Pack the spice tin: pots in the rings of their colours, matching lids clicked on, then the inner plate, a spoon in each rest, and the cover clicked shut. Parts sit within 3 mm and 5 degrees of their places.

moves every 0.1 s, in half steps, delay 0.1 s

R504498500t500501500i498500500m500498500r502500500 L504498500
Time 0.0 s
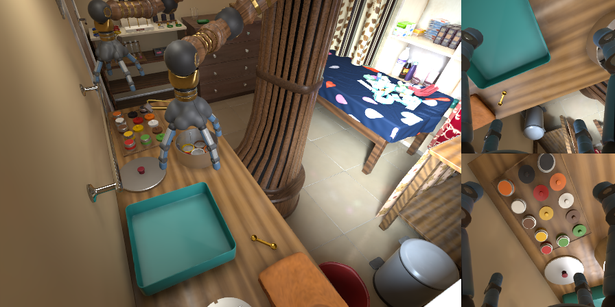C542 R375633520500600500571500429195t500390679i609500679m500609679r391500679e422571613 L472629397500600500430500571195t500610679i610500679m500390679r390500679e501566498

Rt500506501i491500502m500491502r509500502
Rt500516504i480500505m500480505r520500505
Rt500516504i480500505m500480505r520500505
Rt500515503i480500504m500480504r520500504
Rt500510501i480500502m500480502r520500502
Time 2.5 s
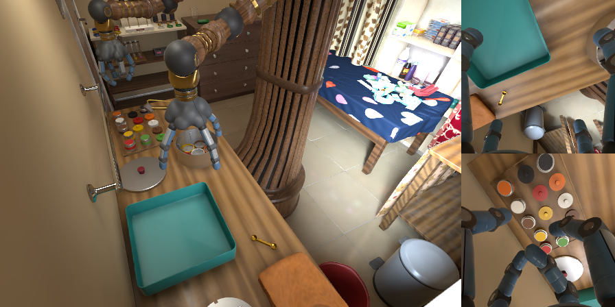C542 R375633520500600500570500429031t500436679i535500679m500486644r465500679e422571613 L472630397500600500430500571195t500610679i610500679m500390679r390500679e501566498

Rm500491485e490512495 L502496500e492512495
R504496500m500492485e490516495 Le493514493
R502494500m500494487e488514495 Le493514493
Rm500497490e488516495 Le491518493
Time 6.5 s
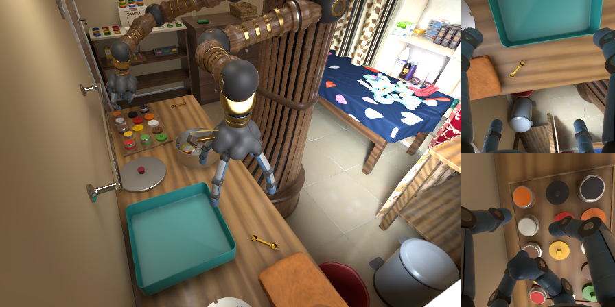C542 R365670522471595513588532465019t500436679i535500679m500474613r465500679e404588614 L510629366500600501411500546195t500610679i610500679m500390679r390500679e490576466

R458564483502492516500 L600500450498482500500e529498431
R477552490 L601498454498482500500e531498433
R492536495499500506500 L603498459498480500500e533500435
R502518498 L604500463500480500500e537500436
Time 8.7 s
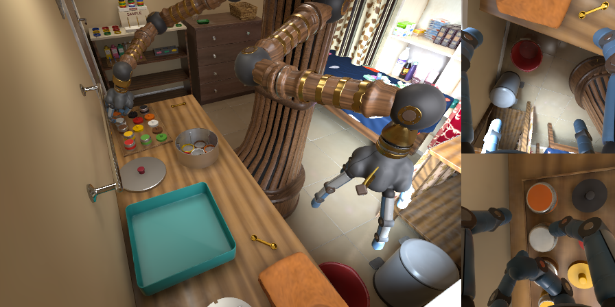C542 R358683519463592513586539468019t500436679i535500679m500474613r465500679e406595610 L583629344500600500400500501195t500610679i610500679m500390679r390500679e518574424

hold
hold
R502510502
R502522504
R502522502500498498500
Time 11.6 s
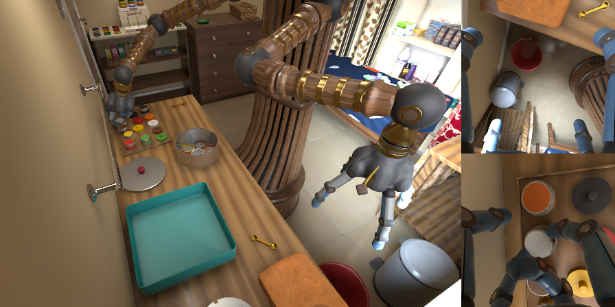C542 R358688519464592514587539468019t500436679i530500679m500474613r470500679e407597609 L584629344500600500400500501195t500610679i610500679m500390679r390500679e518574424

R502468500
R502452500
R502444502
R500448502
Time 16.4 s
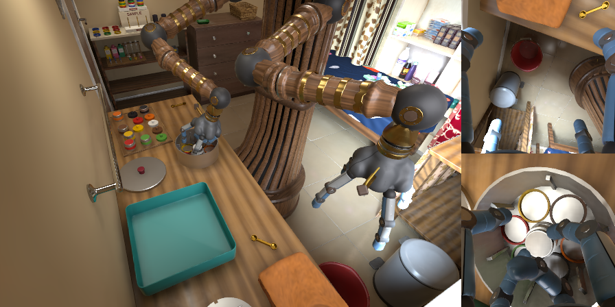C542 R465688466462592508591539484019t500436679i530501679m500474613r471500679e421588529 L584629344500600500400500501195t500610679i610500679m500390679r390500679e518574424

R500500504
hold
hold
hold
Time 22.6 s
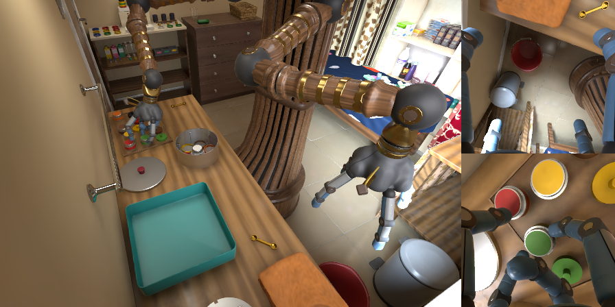C542 R400688484474595481578532554019t500436679i532500679m500474613r468500679e396564583 L584629344500600500400500501195t500610679i610500679m500390679r390500679e518574424

Ri497500500
Ri496500500r502500500
Ri495500500r503500500
Ri494500499r505501499
Ri493500498r506501498
Ri493500497r506501497
Ri493500496r507501497
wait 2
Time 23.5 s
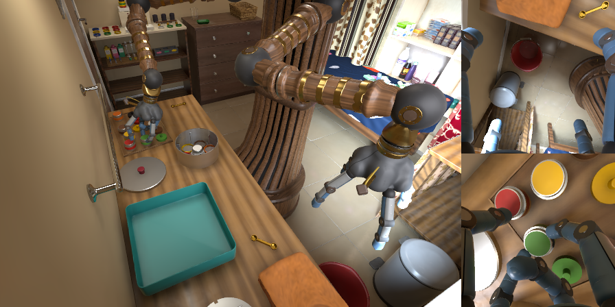C542 R400687484474595481578532554019t500436679i530500679m500474613r470500679e396564583 L584629344500600500400500501195t500610679i610500679m500390679r390500679e518574424

R502486502
R502470502
R500452502e496462498
R502442502
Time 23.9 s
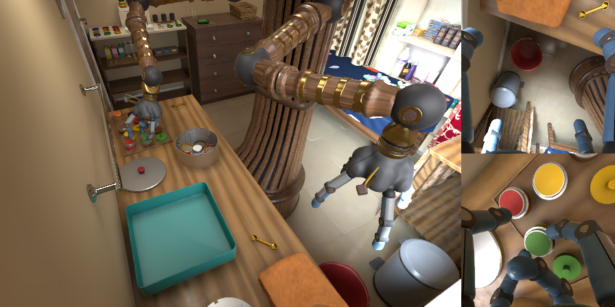C542 R400682485474595481578533554019t500436679i529500679m500474613r470501679e395560583 L584629344500600500400500501195t500610679i610500679m500390679r390500679e518574424

R500448500
R502466502
R500482500
hold
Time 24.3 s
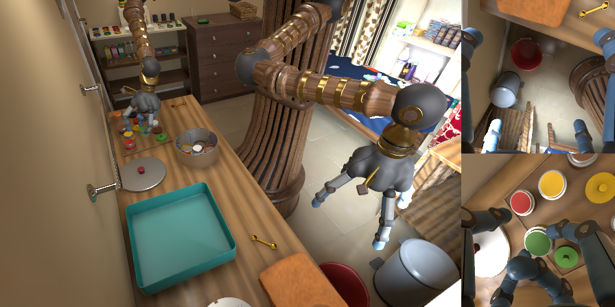C542 R400674484474595481578533554019t500436679i529500679m500474613r470501679e395554584 L584629344500600500400500501195t500610679i610500679m500390679r390500679e518574424

hold
R502498502
hold
hold
R513488495500496500500
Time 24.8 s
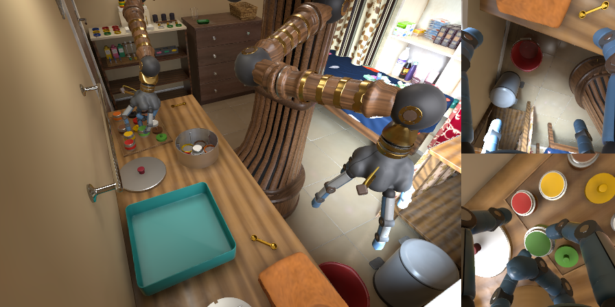C542 R400674484474595481578532554019t500436679i529500679m500474613r470501679e395554584 L584629344500600500400500501195t500610679i610500679m500390679r390500679e518574424

R530476487500488500500
R553470475500478500500
R574472464500470500500
R587474457500466500500
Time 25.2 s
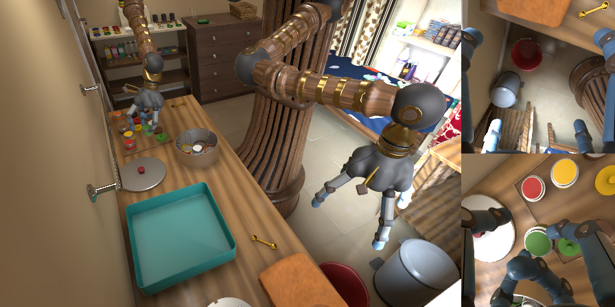C542 R411668479477595477568532565019t500436679i529500679m500474613r470501679e395550580 L584629344500600500400500501195t500610679i610500679m500390679r390500679e518574424

R589476455500464500500
R591478453500462500500e511482437
R591480453500462498500
R591482455500462498500
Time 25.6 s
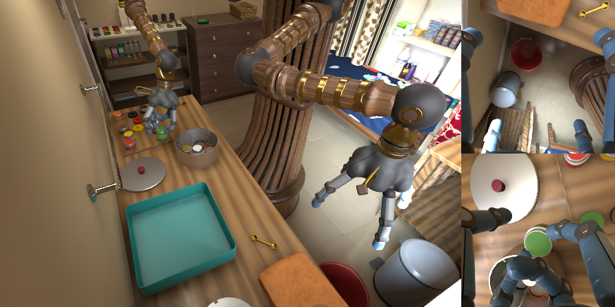C542 R429664469483595472550532580019t500436679i529500679m500474613r470501679e397547570 L584629344500600500400500501195t500610679i610500679m500390679r390500679e518574424

R591484455500462500500
R591488455500462500500
R589492455498464498500
R583498458498466498500
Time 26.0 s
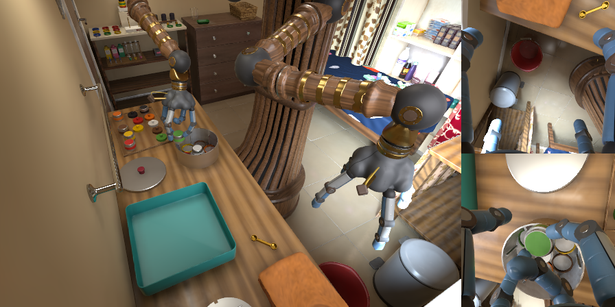C542 R451662457493595469522532592019t500436679i529500679m500474613r470501679e401546553 L584629344500600500400500501195t500610679i610500679m500390679r390500679e518574424

R572504465500470500500e522502442
R548514479500480500500e519508456
R525518489498490498500
R510512499498496498500
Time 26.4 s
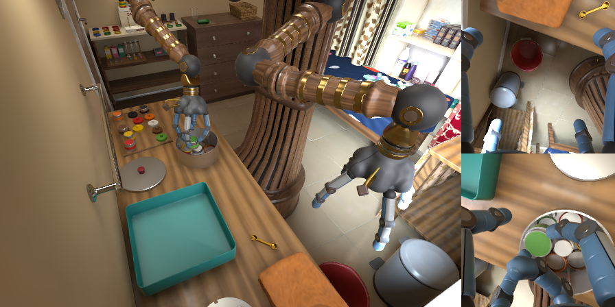C542 R463665451498595468507532595019t500436679i529500679m500474613r470501679e405547543 L584630344500600500400500501195t500610679i610500679m500390679r390500679e518574424

R502502504
hold
hold
hold
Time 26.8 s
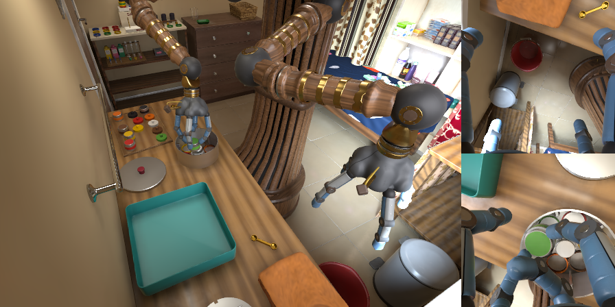C542 R463665451499595468506532594019t500436679i529500679m500474613r470501679e405548543 L584629344500600500400500501195t500610679i610500679m500390679r390500679e518574424

hold
hold
R498500504
hold
R500498504
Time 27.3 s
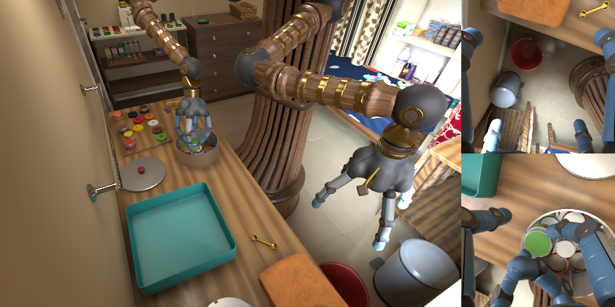C542 R463665451499595468506532594019t500436679i529500679m500474613r470501679e405548544 L584629344500600500400500501195t500610679i610500679m500390679r390500679e518574424

hold
hold
R502514504498500500500
R502530504
R499546506496500502500
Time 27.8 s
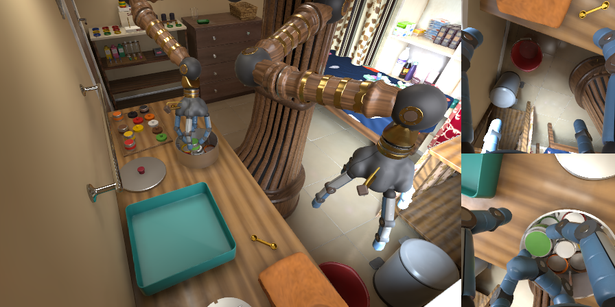C542 R463668451499595467506533594019t500436679i529500679m500474613r470501679e405551544 L584629344500600500400500501195t500610679i610500679m500390679r390500679e518574424

R500556504
R502562504
R502558502
R502544504
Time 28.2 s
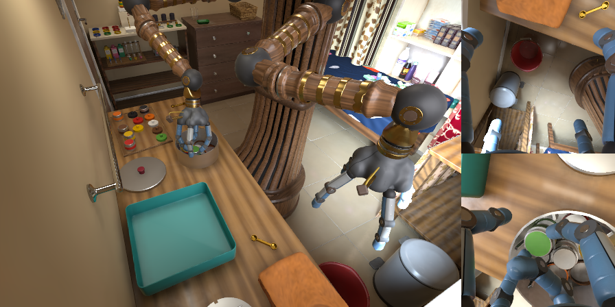C542 R463680452498594466506534594019t500436679i529500679m500474613r470501679e406562543 L584629344500600500400500501195t500610679i610500679m500390679r390500679e518574424

R500530504
R500522502
R500516502
R502508504
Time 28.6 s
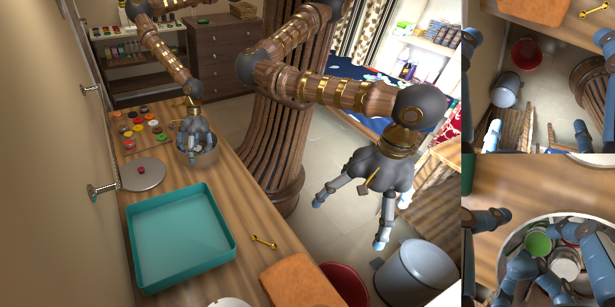C542 R463687451498594466506534594019t500436679i529500679m500474613r470501679e407566543 L584629344500600500400500501195t500610679i610500679m500390679r390500679e518574424

hold
hold
hold
Ri509500500r496500500
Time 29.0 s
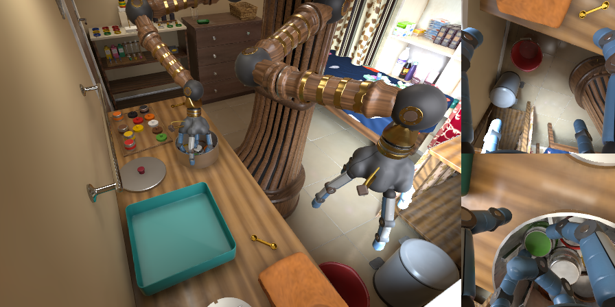C542 R463688452498594466506534594019t500436679i529500679m500474613r470501679e407567543 L584629344500600500400500501195t500610679i610500679m500390679r390500679e518574424

Ri508500499r493500500
Ri508500499r491500500
Ri504500500r496500500
Ri499500501r501499500
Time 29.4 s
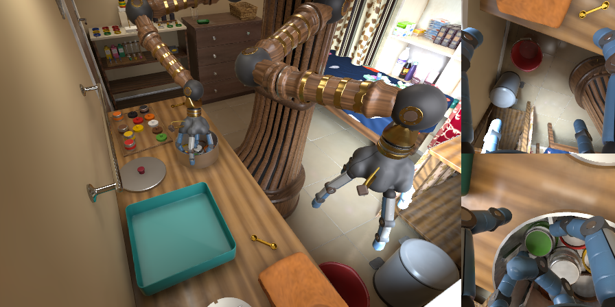C542 R463688452498594466506534594019t500436679i538500678m500474613r463501679e407567543 L584629344500600500400500501195t500610679i610500679m500390679r390500679e518574424

hold
hold
Ri498500500
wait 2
R500480502
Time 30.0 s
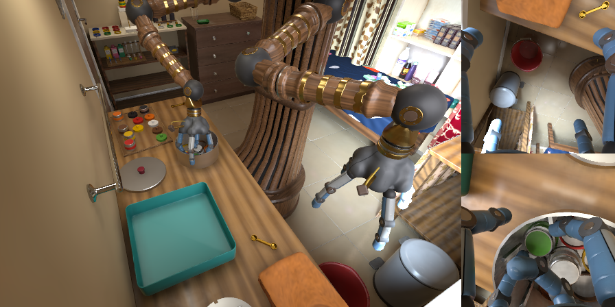C542 R463688452498594466506534594019t500435679i535500679m500474613r465500679e407567543 L584629344500600500400500501195t500610679i610500679m500390679r390500679e518574424

R500460502
R495442506
R487434507500502500500
R468440513500508500500
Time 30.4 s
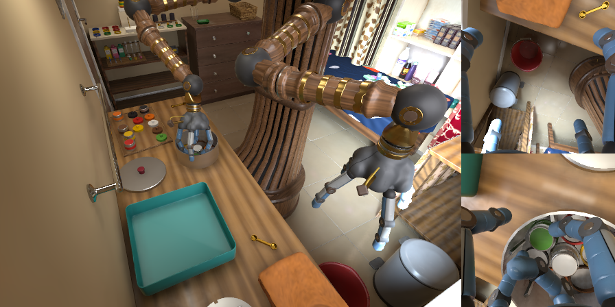C542 R463679452498594466506534594019t500436679i535500679m500474613r465500679e405558545 L584629344500600500400500501195t500610679i610500679m500390679r390500679e518574424

R448454521500512498500
R425470528500516498500
R408484533502520500500
R400492534502520500500e482476554
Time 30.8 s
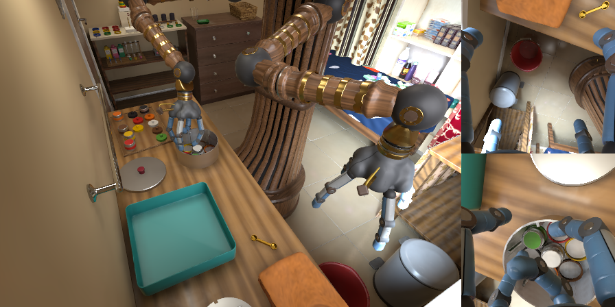C542 R449670457495594466516534593019t500436679i535500679m500474613r465500679e400551556 L584629344500600500400500501195t500610679i610500679m500390679r390500679e518574424

R398496533500520500500e484480553
R398500531500522500500
R400504532500522500500
R398506531502520500500
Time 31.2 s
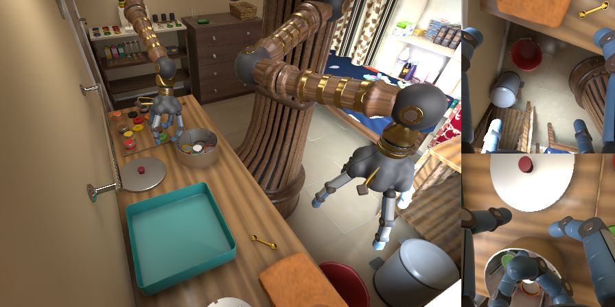C542 R426670463490594468531534589019t500436679i535500679m500474613r465500679e397548568 L584629344500600500400500501195t500610679i610500679m500390679r390500679e519573424

R398504531502520502500
R398506531500520502500
R398508531500520500500
R402512530500520500500
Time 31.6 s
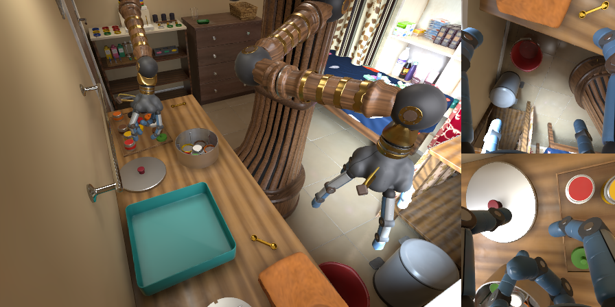C542 R403671470485594471544533583019t500436679i535500679m500474613r465500679e396547578 L584629344500600500400500501195t500610679i610500679m500390679r390500679e518573424

R411518525500518500500
R432528519500512502500e498518502
R455534511500508502500e501526490
R477536506
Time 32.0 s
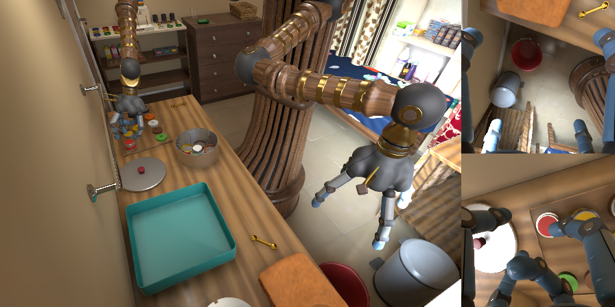C542 R385677475482595473554533578019t500436679i535500679m500474613r465500679e395551580 L584629345500600500400500501195t500610679i610500679m500390679r390500679e518574424

R492532503
R502518502
hold
R502498500
